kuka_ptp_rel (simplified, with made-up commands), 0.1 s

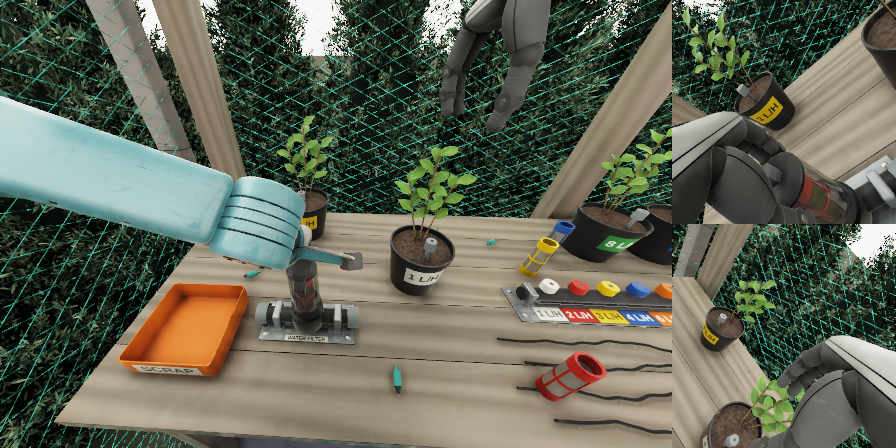R joints 141 44 -74 102 96 -102 54, 471 -186 427, 0 0 -100, 99 13 0, 58, tips 15 11 125, 21 83 126, 4 84 125. L joints 134 18 -110 122 73 -74 107, 470 30 161, -1 0 -100, -100 1 1, 47, tips 15 -15 124, 21 -78 125, 4 -77 125. Torso joints 195. Base. Camera 204 -7 481, 79 -7 -61, -9 -100 0

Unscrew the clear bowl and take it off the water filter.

R: PTP_REL {A1 -0.09, A2 0.00, A3 -0.05, A4 0.07, A5 -0.05, A6 0.07, A7 0.05}
R: GRIP(58.1)
L: PTP_REL {A1 -0.27, A2 -4.16, A3 -0.01, A4 -4.88, A5 5.77, A6 -5.43, A7 9.11}
L: GRIP(32.2)
